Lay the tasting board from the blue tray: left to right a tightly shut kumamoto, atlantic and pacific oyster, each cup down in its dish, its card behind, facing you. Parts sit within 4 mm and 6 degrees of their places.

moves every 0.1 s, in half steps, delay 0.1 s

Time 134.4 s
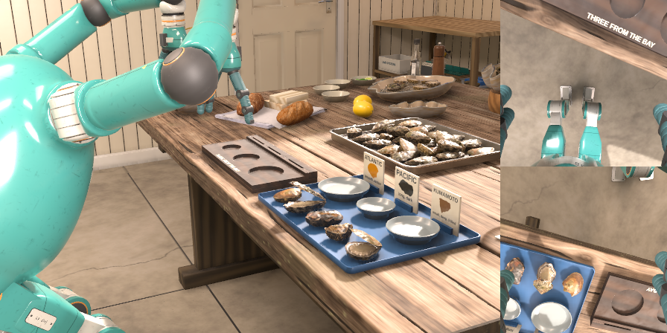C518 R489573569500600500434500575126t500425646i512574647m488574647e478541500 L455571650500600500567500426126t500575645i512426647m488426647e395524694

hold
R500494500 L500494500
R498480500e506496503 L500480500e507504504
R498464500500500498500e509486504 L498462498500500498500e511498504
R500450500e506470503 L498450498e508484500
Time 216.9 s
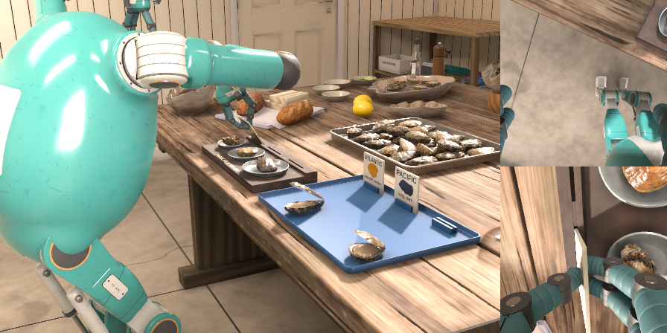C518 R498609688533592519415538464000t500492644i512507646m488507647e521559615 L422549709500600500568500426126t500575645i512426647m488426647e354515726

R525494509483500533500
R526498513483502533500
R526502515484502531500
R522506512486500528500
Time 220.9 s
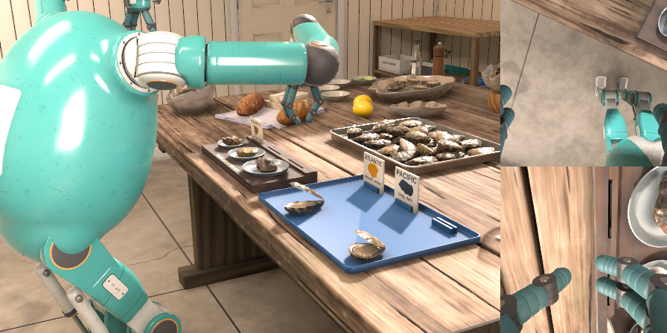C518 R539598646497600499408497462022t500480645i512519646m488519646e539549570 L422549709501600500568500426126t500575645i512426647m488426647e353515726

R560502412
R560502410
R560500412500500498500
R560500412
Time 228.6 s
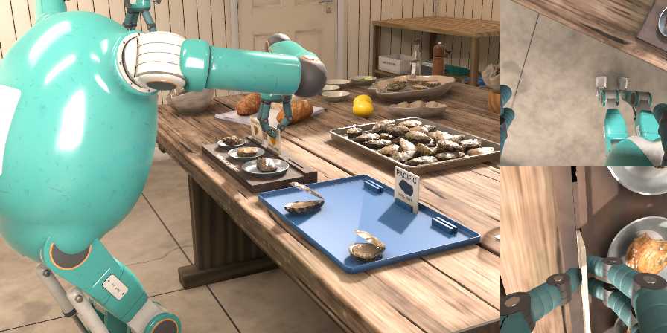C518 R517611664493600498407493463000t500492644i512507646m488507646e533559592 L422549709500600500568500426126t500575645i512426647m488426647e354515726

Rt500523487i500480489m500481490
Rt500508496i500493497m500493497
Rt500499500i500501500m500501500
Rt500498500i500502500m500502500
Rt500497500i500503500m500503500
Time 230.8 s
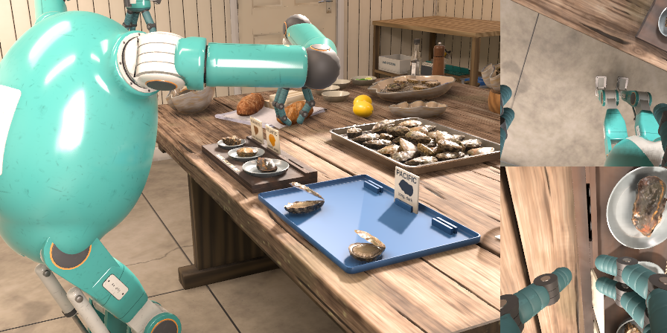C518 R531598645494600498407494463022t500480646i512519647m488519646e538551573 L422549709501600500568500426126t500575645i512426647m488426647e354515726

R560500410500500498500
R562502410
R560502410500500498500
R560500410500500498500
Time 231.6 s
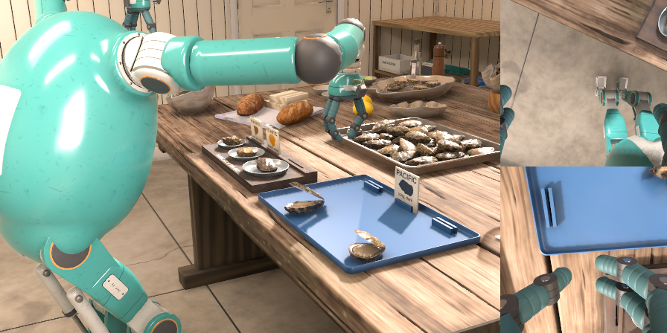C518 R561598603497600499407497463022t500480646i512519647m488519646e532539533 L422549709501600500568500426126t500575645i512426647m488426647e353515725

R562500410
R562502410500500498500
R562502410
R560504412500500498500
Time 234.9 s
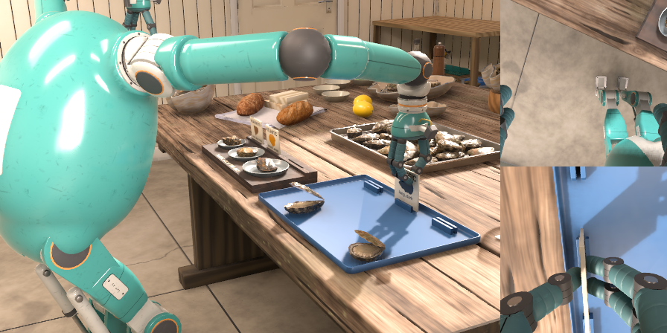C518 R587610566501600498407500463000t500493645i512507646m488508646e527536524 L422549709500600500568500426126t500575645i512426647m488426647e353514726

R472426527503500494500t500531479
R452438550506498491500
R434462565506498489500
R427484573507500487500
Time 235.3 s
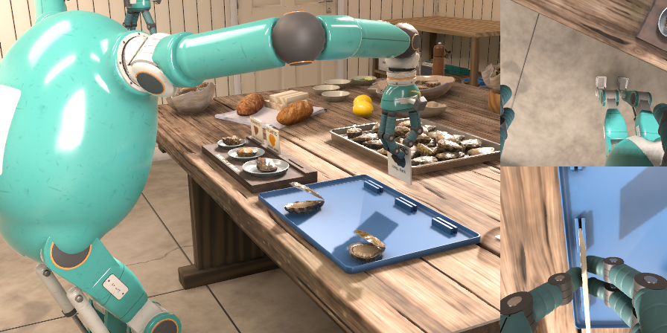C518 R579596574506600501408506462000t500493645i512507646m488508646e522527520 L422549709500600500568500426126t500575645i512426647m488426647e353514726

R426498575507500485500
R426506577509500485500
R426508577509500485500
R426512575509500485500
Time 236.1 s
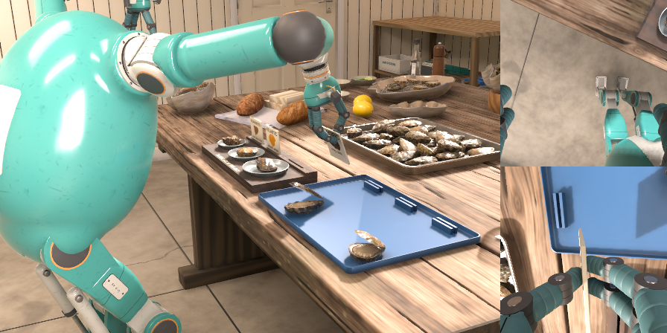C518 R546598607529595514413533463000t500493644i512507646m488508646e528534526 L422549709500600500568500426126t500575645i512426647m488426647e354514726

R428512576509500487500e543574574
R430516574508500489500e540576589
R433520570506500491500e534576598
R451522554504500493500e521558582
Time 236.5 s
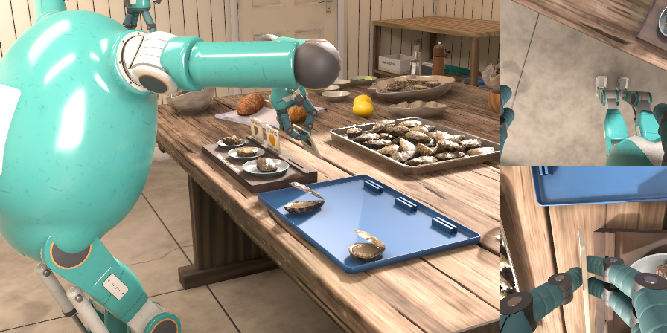C518 R530601624538590520416543466000t500493644i512507646m488508646e536550545 L422549709500600500568500426126t500575645i512426647m488426647e354515726

R469528533e508542553
R485522513
hold
R500502500
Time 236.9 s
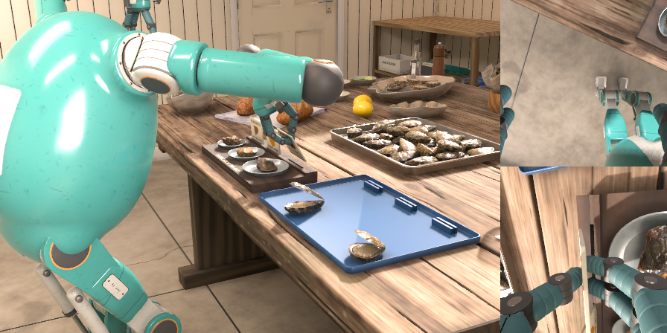C518 R524605630540589521417545466000t500493644i512507646m488508646e537556552 L422549709501600500568500426126t500575645i512426647m488426647e354515726

hold
hold
R496506499500500498500
R492512498
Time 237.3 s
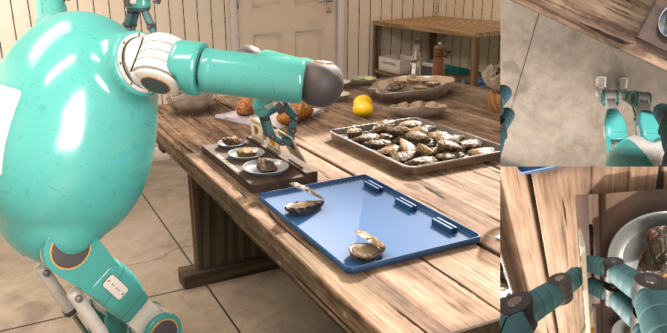C518 R524606630540589521418545466000t500493644i512507646m488508646e537557552 L422549709500600500568500426126t500575645i512426647m488426647e354515726

R490514498
R489512496498502500500
R489512494
R491510496500500502500
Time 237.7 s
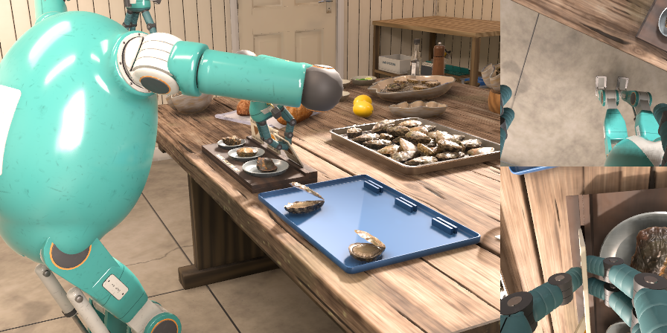C518 R522608629541589520418546466000t500493644i512507646m488508646e537559553 L422549709500600500568500426126t500575645i512426647m488426647e354515726

R500504500496500511500
R512496502491500523500
R521492506486500530500
R524494511483502533500
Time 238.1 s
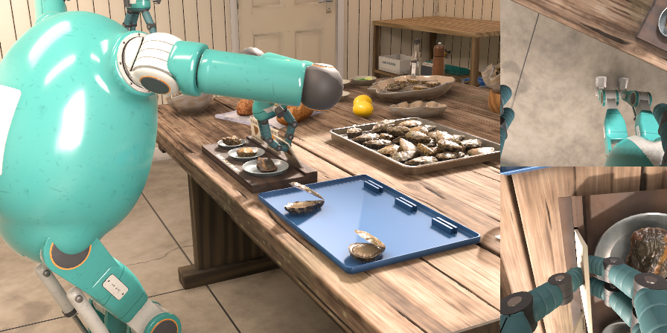C518 R524609629528595514412531464000t500493644i512507646m488508646e537557553 L422549709500600500568500426126t500575645i512426647m488426647e354515726

R524496513483502533500
R524500513484500531500
R524506513486500530500
R520510512489500526500
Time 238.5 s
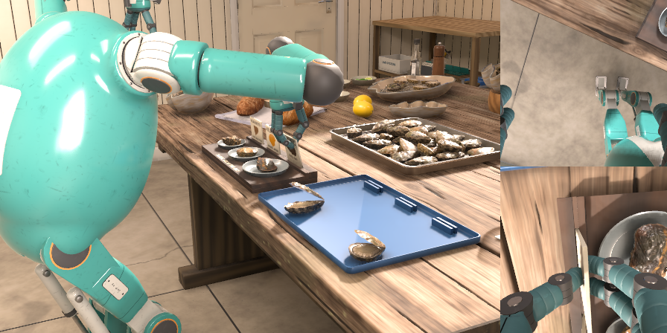C518 R528609632504600501407505463000t500493644i512507646m488508646e538557557 L422549709500600500568500427126t500575645i512426647m488426647e354515726

R517512507492500519500
R511510504496500511500
R506506501t500530480
hold
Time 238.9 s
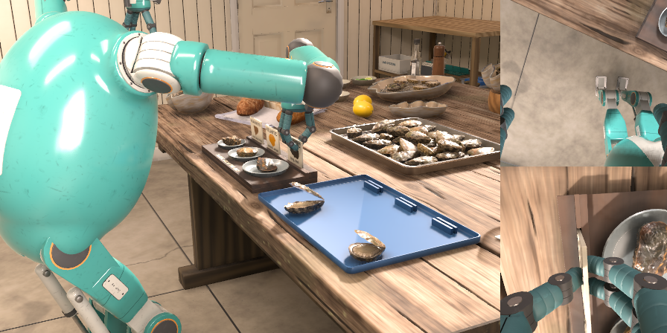C518 R530611633494600497407493463000t500493644i512507646m488508646e538558560 L422549709500600500568500426126t500575645i512426647m488426647e354515726

R500500500500500500500
hold
hold
Rt500523486i500479489m500480490
Rt500508496i500493497m500493497
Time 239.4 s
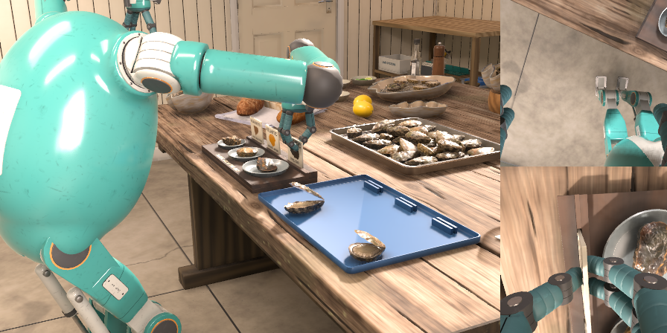C518 R530611633494600497407493463000t500493645i512508646m488508646e538558560 L422549709500600500568500426126t500575645i512426647m488426647e354515726

Rt500499500i500501500m500501500
Rt500498500i500502500m500502500
Rt500497500i500503500m500503500
Rt500497500i500504500m500504500
Rt500493500i500506500m500506500
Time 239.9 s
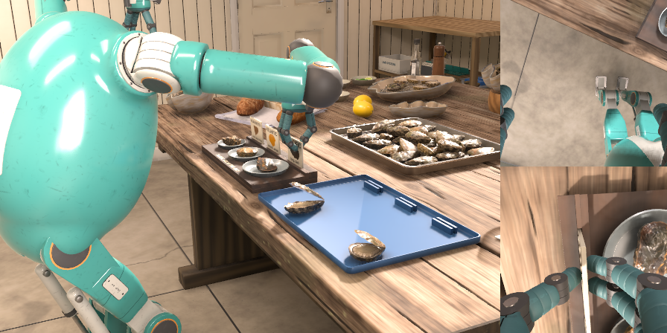C518 R530611633494600497407493463005t500489645i512511647m488511646e538558560 L422549709500600500568500426126t500575645i512426647m488426647e354515726

hold
Rm500503500
hold
hold
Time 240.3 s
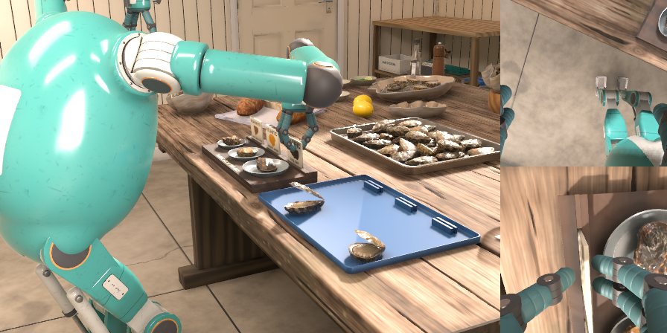C518 R530611633494600497407493463016t500483645i512516647m488516646e538558560 L422549709500600500568500426126t500575645i512426647m488426647e354515726

hold
hold
hold
hold
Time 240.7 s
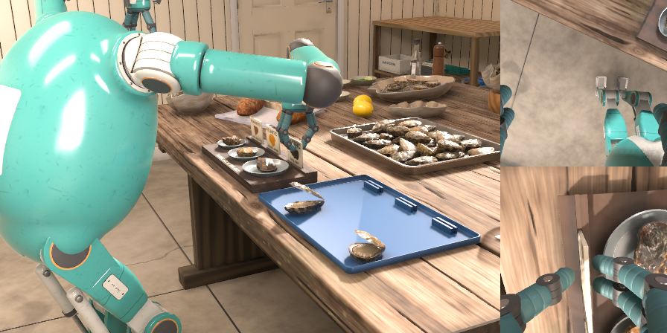C518 R530611633494600497407493463016t500483645i512516647m488516646e538558560 L422549709500600500568500426126t500575645i512426647m488426647e354515726

hold
hold
hold
R500480500
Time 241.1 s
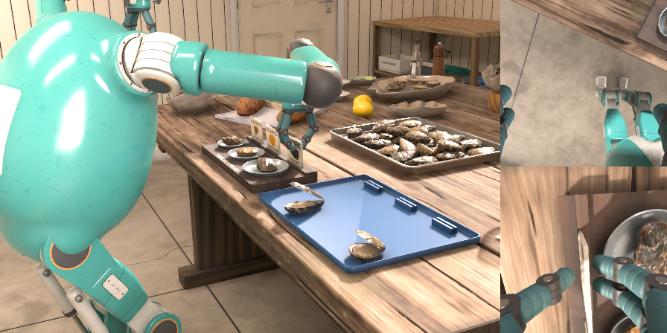C518 R530611633494600497407493463016t500483645i512516647m488516646e538558560 L422549709500600500568500426126t500575645i512426647m488426647e354515726

R500456498500500498500t500495500i500505500m500505500
R495436483t500487500i500513500m500513500
R487428463500500498500t500479500i500521500m500521500
R479430441501500496500i500518500m500518500
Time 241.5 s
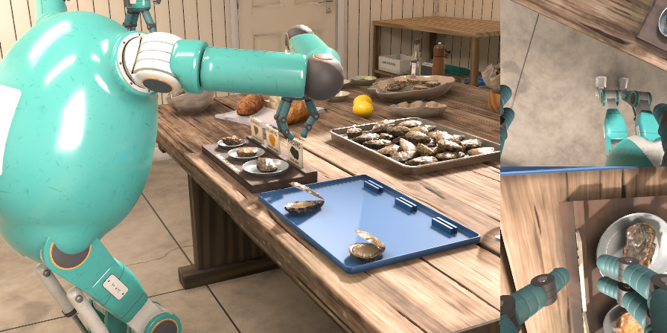C518 R529599629496600498407495463038t500472645i512527647m488527647e538552557 L422549709500600500568500426126t500575645i512426647m488426647e354515726

R475438422501500496500
R472448413501500496500t500496500
R472452413e469432410
R472458413500500498500
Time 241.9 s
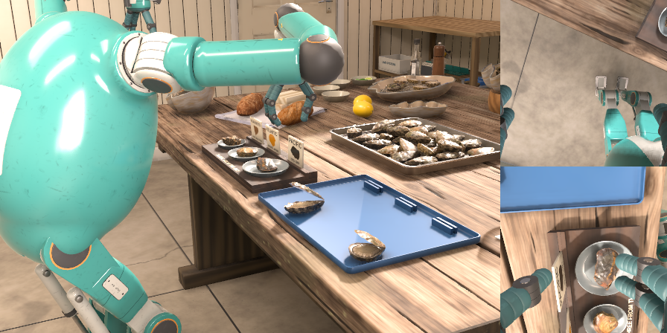C518 R524586611499600499407498463059t500462645i512538647m488538647e534539538 L422549709500600500568500426126t500575645i512426647m488426647e354515726

R473462417500500498500
R477480432
R483496452500500500500
R492504476
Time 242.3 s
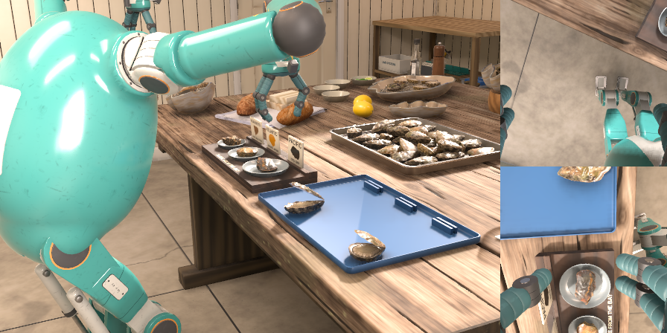C518 R519581596500600500407500463060t500461645i512538647m488538647e522523522 L422549709501600500568500426126t500575645i512426647m488426647e353515726

hold
hold
hold
hold
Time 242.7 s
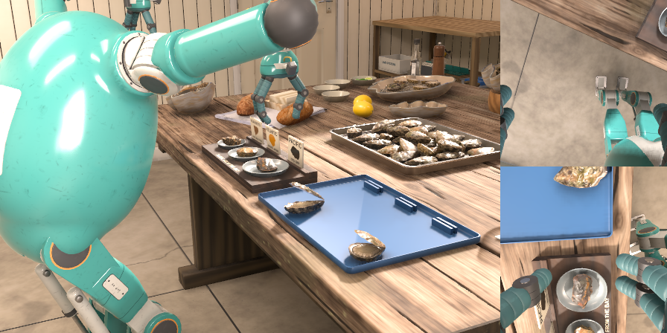C518 R519582595500600500407500463060t500461645i512538647m488538647e521522521 L422549709500600500568500427126t500575645i512426647m488426647e354515726

hold
hold
hold
hold
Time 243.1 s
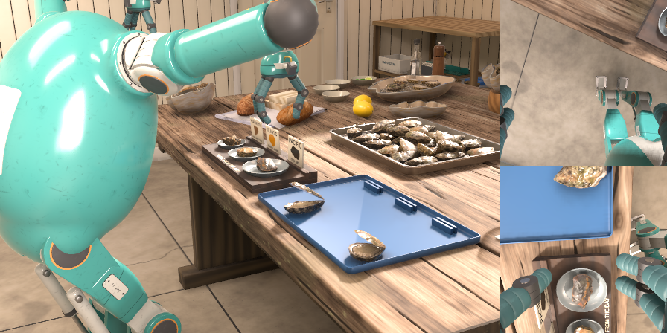C518 R519582595500600500407500463060t500461645i512538647m488538647e521522521 L422549709500600500568500426126t500575645i512426647m488426647e354515726

hold
hold
hold
hold
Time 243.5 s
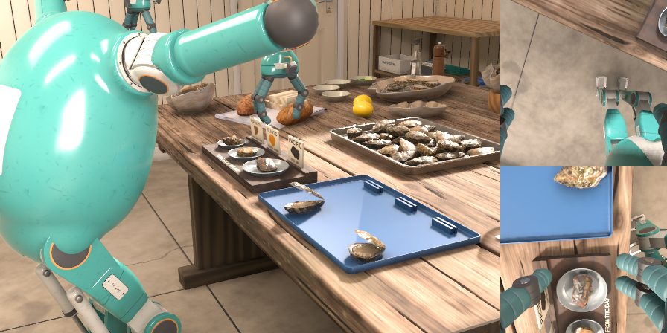C518 R519582595500600500407500463060t500461645i512538647m488538647e521522521 L422549709500600500568500426126t500575645i512426647m488426647e354515726

done
